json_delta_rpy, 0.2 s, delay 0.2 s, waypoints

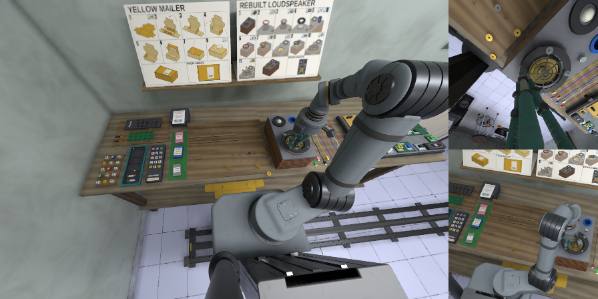R 375 -214 1008, -1 0 -100, 100 -4 -1, 16. Base. Camera 8 162 1616, 52 -5 -85, -10 -100 0

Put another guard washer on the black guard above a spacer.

{"arm": {"position": {"x": -0.5, "y": 0.1, "z": -5.2}, "rotation": {"roll": -0.2, "pitch": -0.3, "yaw": -0.5}, "grip": 0.08}}
